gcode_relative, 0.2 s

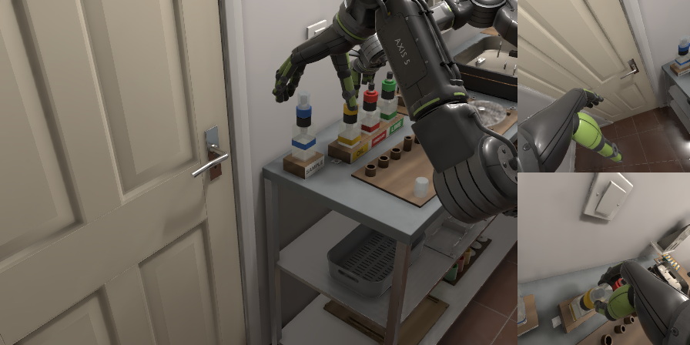R 609 -203 192, 13 -3 -99, 46 -88 9, 26, tips 15 27 124, 24 68 125, 5 68 125, -10 43 56, -22 42 51. L 462 339 442, 0 0 -100, -100 0 0, 96, tips 15 12 123, 21 -106 124, 4 -106 125, -13 -107 122, -28 -104 102. Base. Camera 117 1093 831, 45 -71 -54, -86 -51 -4

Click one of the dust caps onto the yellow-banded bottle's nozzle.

T1 G91 G1 X0.6 Y-0.8 Z-2.0 A0.2 B2.1 C-0.2 S11.5
